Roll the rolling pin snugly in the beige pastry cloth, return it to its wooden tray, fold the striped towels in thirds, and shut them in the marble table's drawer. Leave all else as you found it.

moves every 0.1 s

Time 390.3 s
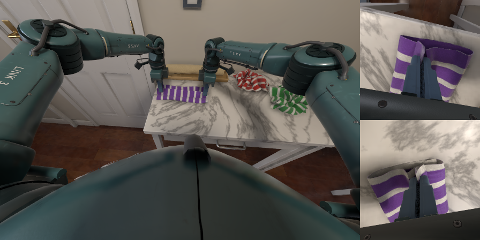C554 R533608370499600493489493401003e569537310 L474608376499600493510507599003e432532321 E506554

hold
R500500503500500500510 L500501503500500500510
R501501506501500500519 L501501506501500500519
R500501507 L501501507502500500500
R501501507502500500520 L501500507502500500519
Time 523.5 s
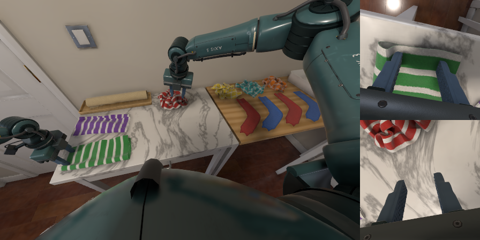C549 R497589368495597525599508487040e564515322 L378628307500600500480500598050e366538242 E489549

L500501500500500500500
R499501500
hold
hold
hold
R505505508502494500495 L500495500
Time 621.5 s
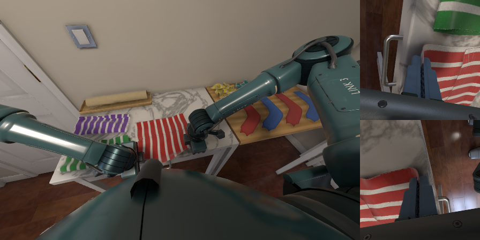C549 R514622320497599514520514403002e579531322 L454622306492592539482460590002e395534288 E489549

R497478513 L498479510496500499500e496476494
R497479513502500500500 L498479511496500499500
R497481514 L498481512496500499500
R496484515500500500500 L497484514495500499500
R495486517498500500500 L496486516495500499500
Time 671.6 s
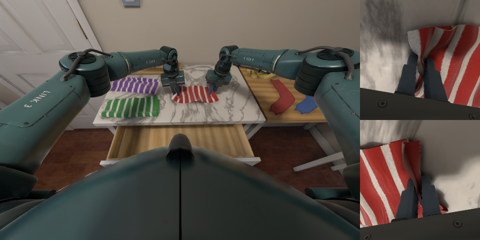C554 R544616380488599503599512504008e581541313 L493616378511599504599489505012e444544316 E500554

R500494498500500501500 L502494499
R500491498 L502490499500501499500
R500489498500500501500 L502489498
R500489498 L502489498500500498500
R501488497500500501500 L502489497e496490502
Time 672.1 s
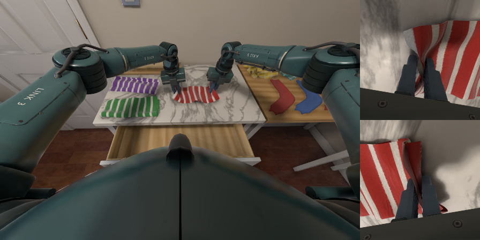C554 R544612379487599504599513504008e583538312 L494612377513599504599487504012e442542317 E500554

R502488494499500502500 L503488495
R503486492 L504486493499501499500
R504485490499500501500 L504485491499501498500
R504485489499500501500e512486494 L504484490499500498500
R505485489499500502500e513487493 L505484489499500498500
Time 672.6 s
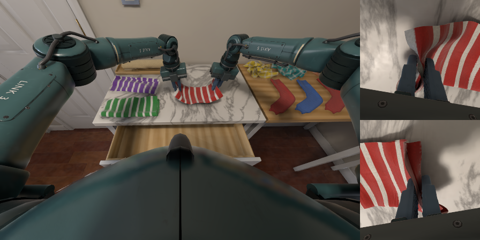C554 R545605375485599503599515504008e589533309 L496605373515599503599485503012e438536317 E500554

R505485490499500502500e512491494 L504485490
R503491493 L503491494
R501496498499500500500 L501497498500500499500
R500500500
hold
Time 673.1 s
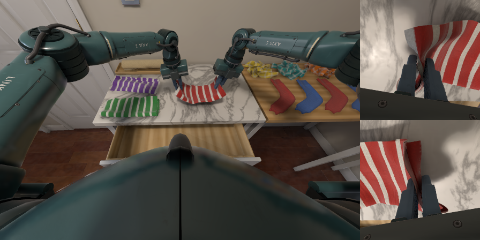C554 R547600372483598501598517503008e593530307 L497600370517598502598483503012e436533316 E500554

hold
hold
hold
L501500501
hold
hold
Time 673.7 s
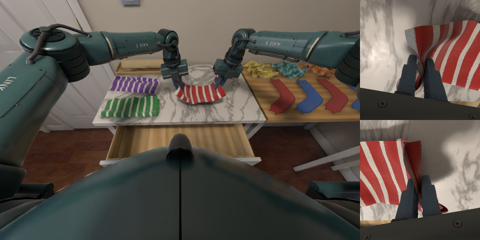C554 R547600372483598501598517503008e593530307 L498600370517598502598483504012e436533316 E500554

hold
R503499490 L503499489
R506498479500500499500 L506498479499500501500
R508497474 L508496474499501502500
R507497474499500499500 L508496474
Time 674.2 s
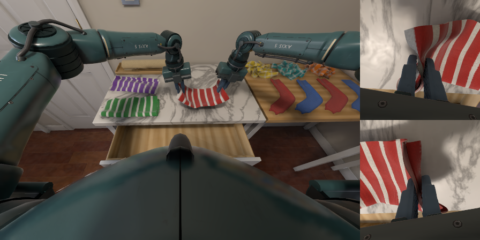C554 R549599364484599502599516504008e599528304 L500599362516599502599484503012e434531316 E500554

R507497474 L507497475499500501500
R507497474499500498500 L507497475499500501500
R508498475499501498500 L508498475
R507498475 L508498475499500501500
R507499475499500499500 L507499476499500501500
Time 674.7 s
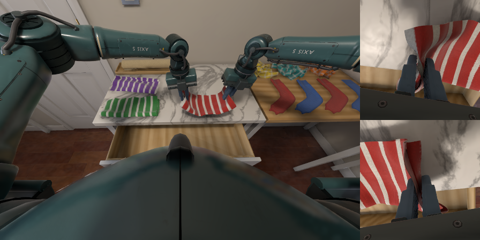C554 R553598350486599501599514502008e608526296 L504598349514599501599486503012e431528315 E500554

R507500475 L507500476
R507501475e513496486 L507501475e500492499
R507501475 L506501475
R507501475 L506501475500501501500
R506502475499500499500 L506501476
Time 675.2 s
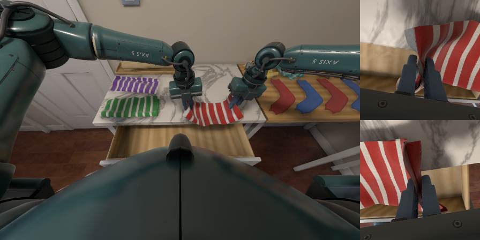C554 R556598338486599500599514503008e616525288 L507598337513599501599487503012e431524315 E500554

R506502476 L507501476
R506501476 L507501475
R507501476 L507502475499500500500
R507502475 L506502476
R507503477500500499500 L505503477
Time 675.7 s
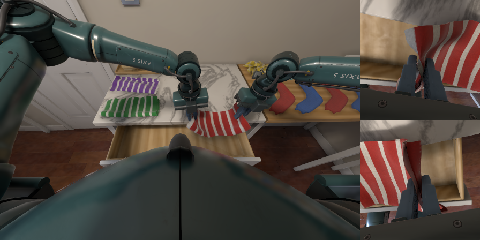C554 R560599324487599500599513503008e622527279 L511599323513599500599487503012e433523315 E500554

R505504479 L505504479500500501500
R504507484 L504507484
R503511488 L503510488
R502513491500500499500 L502513490
R501514492e501501499 L501515492500500501500
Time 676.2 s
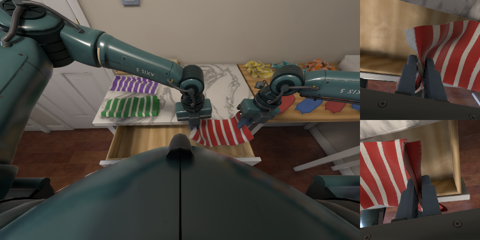C554 R561604317489599500599511503008e626529274 L513604316512599500599488503012e436523315 E500554

R501515493500500499500 L500516494
R500516495500500499500 L500516495500500501500
R500518497 L501517496
R500519498500501499500 L501519498e507507501
R501520499 L500520500500500501500
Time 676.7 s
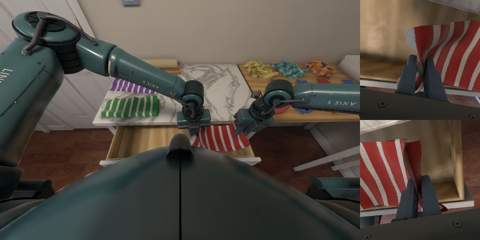C554 R561613315490600500599510502008e625531275 L513613314510599500599490502012e439527316 E500554

R500520500500500499500 L500520500
R500520500 L500520500
R500520500 L500520500
R500520500 L500520500
R500519500500500499500 L500519500500500501500
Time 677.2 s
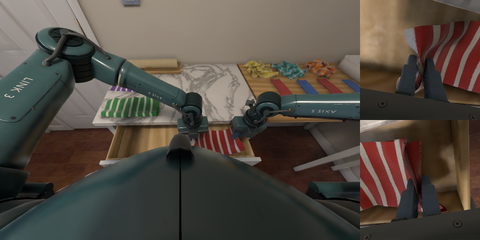C554 R561624315491600500600509502008e623535279 L513624314509600500600491503012e442533317 E500554

R500512500 L500512500
L500504500
L500500500
hold
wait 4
R500506502 L500506501
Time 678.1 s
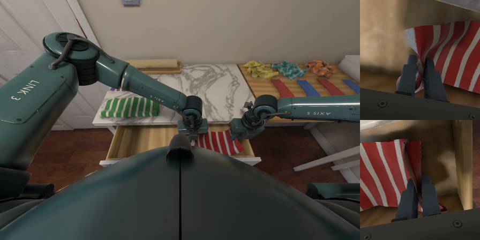C554 R561626315491600500600509502008e623536280 L513626314508600500600492502012e443535317 E500554

R500512503 L500512502
R500516503 L500516503
R501515503 L499515503
R500515502 L499515503
R500514503 L500514502
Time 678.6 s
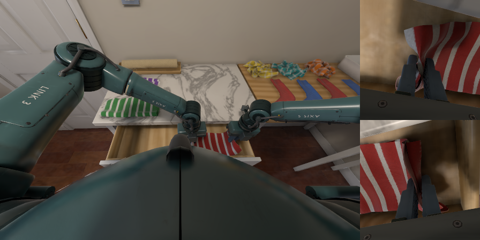C554 R562633316492600500600508502008e621539283 L513633315508600500600492502012e444540317 E500554

R501512501 L500512502
R501509501 L500509500
R501507500 L499507500
R501507500500500499500 L499507500
R501507500 L499507500500500501500
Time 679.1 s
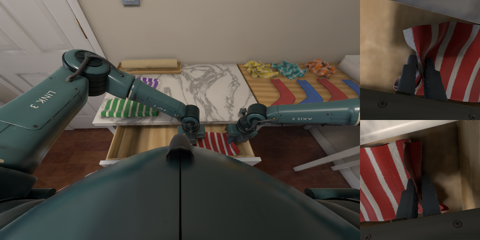C554 R562638316492600500600508502008e619542284 L513638316508600500600492502012e445544316 E500554

R500507500 L500507500
R500507500 L500507500
R500507500501500499500 L499507500
R501504500 L499505500
hold
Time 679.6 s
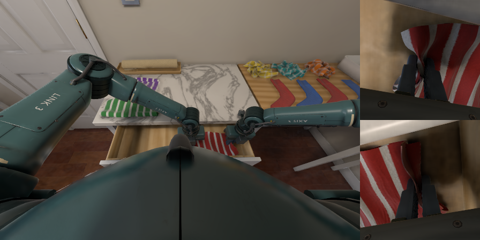C554 R562641317493600501600507503008e619543285 L513641316508600500600492502012e446545316 E500554

hold
L499503500500500501500
hold
R501502500499500500510 L499503500500500501510
R501502500499500499503 L498503500500500501504
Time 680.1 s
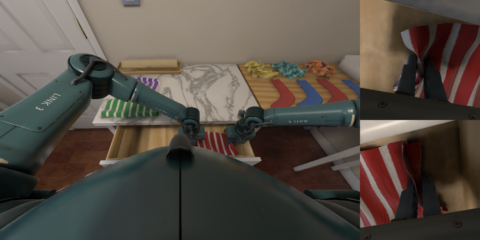C554 R562641317493600501600507503013e619543285 L512641316507600500600493502016e446545316 E500554

R501502500 L497503500500500501506
R502502500 L497502500
R503502500500500499507 L496502500500500501509
R504502500 L497502500
R503502500500500499508 L495502500499499501506
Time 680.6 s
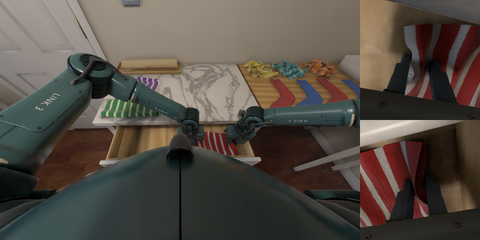C554 R563641317494600501600506503018e619543285 L511641316506600501600494502028e446545316 E500554

R502502500 L495502500
R502502500500500499504 L494502500500500501507
L494502500500500502500
R502502499500500499504 L494502501500500502506
R503502500 L495502501
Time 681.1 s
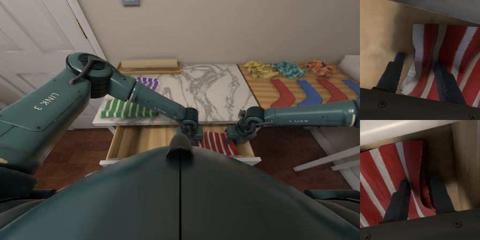C554 R564641317495600501600505503030e619543285 L510641315505600500600495502045e445545316 E500554

R503502500499500499503 L494502501500500501507
L494502501
R502502500500500498500 L494502501500499502500
hold
R502501500 L497501500
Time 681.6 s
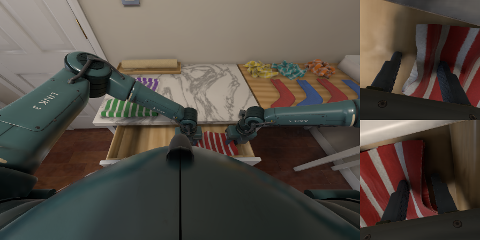C554 R565641317496600501600504503033e619543285 L508641316503600501600497503052e445545316 E500554

R502495500 L498494500
R502488499 L498487500
R500482500 L499482500
R500481500500500499500 L499482500
R500482500 L499482501499500501500
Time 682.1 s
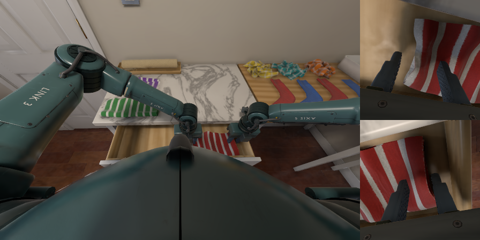C554 R565635317497600501600503502033e621540283 L508635315503600501600497503052e442540317 E500554

R500483500 L499483500499500501503
R500483500e502496496 L499482500e499485500
R500484500500500499500e503494496 L499484500
R500489500 L500490500
L500496500500501500503
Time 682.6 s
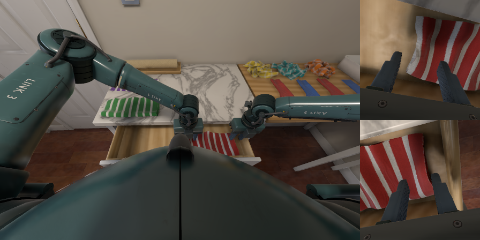C554 R565627316498600501600502502033e622537281 L507627316502600500600498503052e441534317 E500554

L500500500500501501503
hold
hold
hold
R497506500 L505506500500499499494
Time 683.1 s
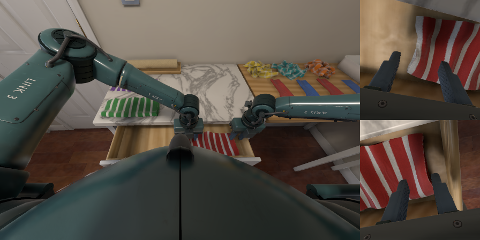C554 R565627316498600501600502502033e622537281 L507627316501600500600499502055e442534317 E500554

R494512500500500501500 L510512500500499498489
R492515499 L512515501
R492514499500500501500 L511514501500500499496
R493514500500500501500 L511514501
R493513500500500502500 L510514501500500499500
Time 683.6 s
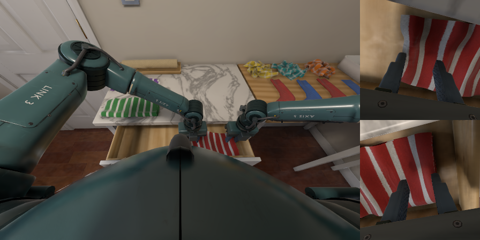C554 R561634316497600501600503502033e619541284 L513634316503600500600497503040e447540317 E500554

R495512500 L507512501
R498510500 L503510500
R500509500 L500508500
R500508500 L500508500
R500508500 L500508500
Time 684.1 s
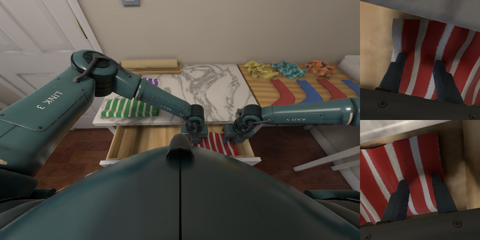C554 R560639316496600500600504502033e618543286 L514639316504600500600496503040e449544316 E500554

R501508500 L500508500
R503505500 L498505500
R504503500 L496503500
R506503500 L494503500
R507503500 L493503500500500500500
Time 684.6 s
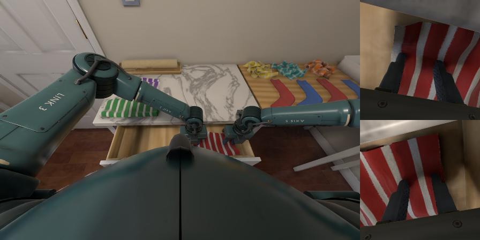C554 R561641317496600501600504502033e618544286 L514641316504600500600496503040e449545316 E500554

R507503500 L493503500
R506503500 L494503500
R504503499 L495503501
hold
hold
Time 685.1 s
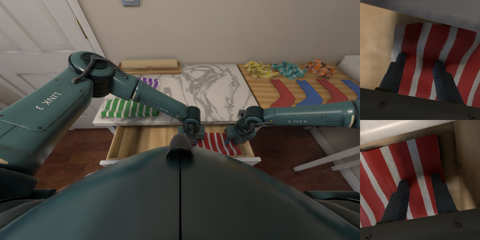C554 R563641317496600501600504503033e619544285 L512641316504600500600496502040e447544316 E500554

hold
R501498499 L499498500
R501493499 L500493500
R500489500 L501489500
R499486500500500500503 L501487500500500500503
R498480501500500499500 L499480501
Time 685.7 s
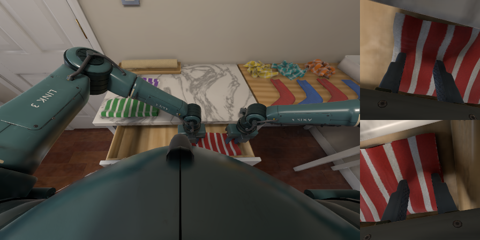C554 R563637316496600501600504502036e620542283 L512637316504600500600496502043e446542316 E500554

R497473502500500499503 L496473502500500501500
R497469502500500499500e502484499 L493469502
R498469501500500498503 L493469501500501502504
R498470501 L493469501
R497470501500501498503 L493470502500500502503
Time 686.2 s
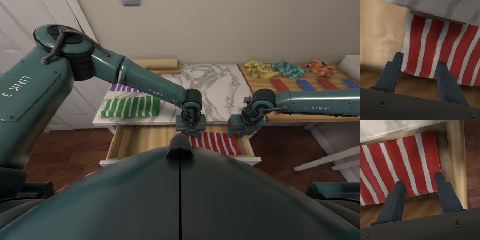C554 R562621317498600501600502502042e621535282 L509621317502600500600498502047e441531317 E500554

R497469501 L493470502500500502500
R498471502499500499500 L494471502
R499482501 L496482501
R500494501500500499500
hold
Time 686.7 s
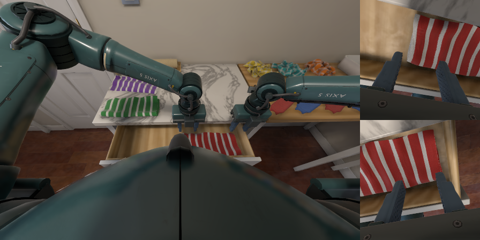C554 R561609318500600501600500501045e622531281 L506609318500600500600500502050e438525316 E500554

R500501500
R498500500500500500503 L498499501
R487494505 L485494506e487493498
R476488511500500500503 L471487512500500500503e473488495
R469484514 L463484515500500500500e465487492
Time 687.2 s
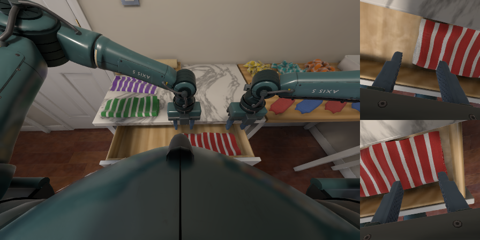C554 R556607320500600501600500501051e618529286 L500607320500600500600500502053e432522315 E500554

R468484514 L463484515
R469483514 L464484515
R470484514500500500505 L463484515500500501503
R469486515e475490521 L463486516
R468488516e470491522 L464488517500500500500
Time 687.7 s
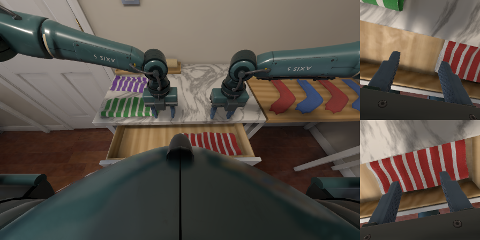C554 R539599328500600501600500501056e605525298 L481599328500600500600500502056e413518309 E500554

R466491518e470495521 L463492520
R465495519e466498521 L463495521
R464498521 L463497523501501501500
R464500523 L464499524
R464500524500501500500 L463501524
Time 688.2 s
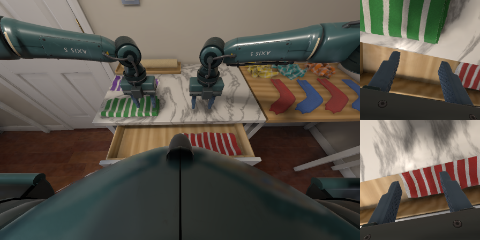C554 R521596338500600500600500501056e587524309 L461596339500600500600500501056e400519302 E500554

R463500524 L463501524
R463500523 L463500524500501500500e488503492
R466500522 L467500522e490503493
R478500514 L479500514e495500496
Le498499498
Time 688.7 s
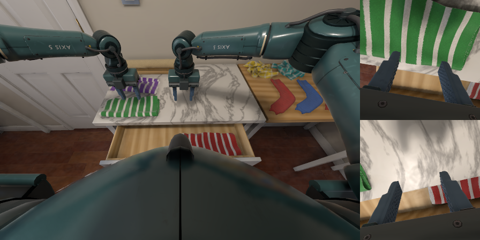C554 R504596349501600500600499500056e568527315 L444596350500600500600500500056e394521298 E500554

R500500500501501501500
hold
L500500500
hold
hold
R501500501
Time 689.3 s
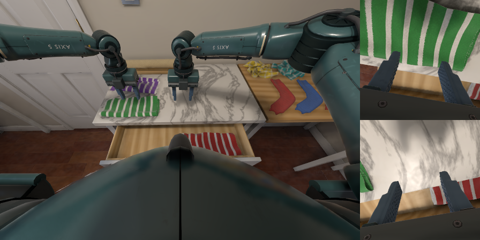C554 R503596349500600501600500499056e568527315 L444596350500600500600500500056e394521298 E500554

hold
hold
hold
B500501500
B501506500
B501513500
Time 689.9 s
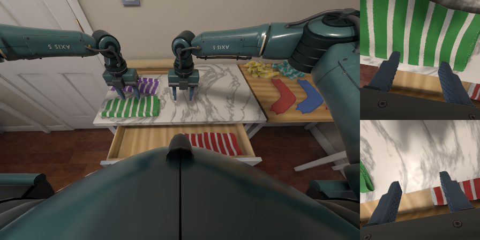C554 R503596350500600501600500499056e569527315 L444596350500600500600500500056e394521298 E500554

B501520500
B501525499
B502530499
B502533499
B502535500
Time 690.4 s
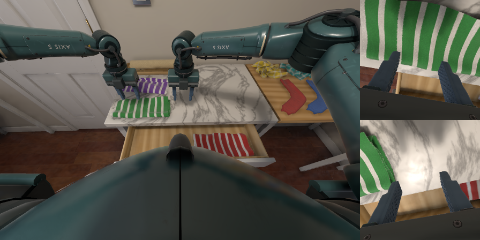C554 R503596350500600501600500499056e570527315 L444596350500600500600500500056e396521298 E500554

B502535500
B502534499
B502531499
B502528500
B501522500
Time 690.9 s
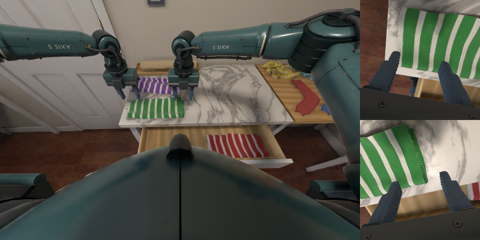C554 R504596350500600501600500499056e570527315 L444596350500600500600500500056e396521298 E500554

B501516500
B500509500
hold
hold
hold
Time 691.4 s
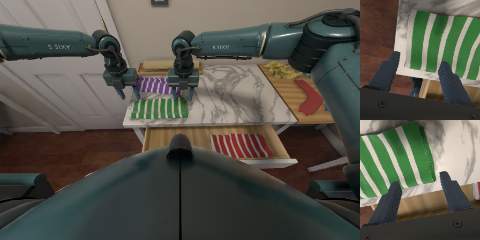C554 R503596350500600501600500499056e568527315 L444596350500600500600500500056e394521298 E500554

hold
hold
R500508502 L498508500500500499500
R501516504500499501500 L497516500500499499497
R501521505500499502500 L496521500500499499500
